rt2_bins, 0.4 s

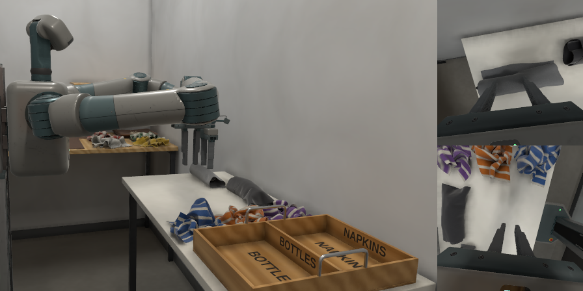R 520 -157 158, 0 0 -100, -100 1 0, 26. L 723 181 69, 0 -1 -100, -2 -100 1, 70. Base. Camera 32 -1506 445, 40 90 -16, 92 -40 4

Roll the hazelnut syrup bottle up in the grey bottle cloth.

0 128 128 128 128 128 128 203 143 128 126 128 128 128 115 128 128 128
